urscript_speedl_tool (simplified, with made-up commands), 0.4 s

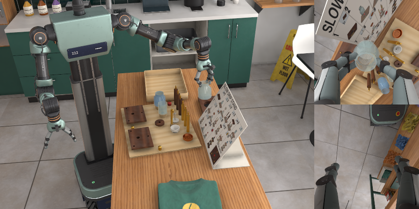R -550 1114 1361, 0 100 0, 92 0 39, 126, tips 0 -75 146, 12 74 147, -12 74 147. L 230 958 1659, 7 100 -5, -83 3 -56, 39, tips 0 28 145, 12 -28 146, -12 -28 146. Base. Camera 1230, -2 55 83, 100 4 0

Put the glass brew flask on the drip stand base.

right: speedl(in_tool([0.000, 0.001, 0.000, 0.00, 0.00, 0.00]), a=5)
right: rq_move(0)
right: set_thumb([0.000, 0.000, 0.000])
right: set_index([0.000, 0.000, 0.000])
right: set_middle([0.000, 0.000, 0.000])
left: speedl(in_tool([-0.135, -0.186, 0.050, -0.14, -0.24, -0.04]), a=5)
left: rq_move(207)
left: set_thumb([0.000, 0.000, 0.000])
left: set_index([0.000, 0.000, 0.000])
left: set_middle([0.000, 0.000, 0.000])
set_base([0.000, 0.000, 0.000])
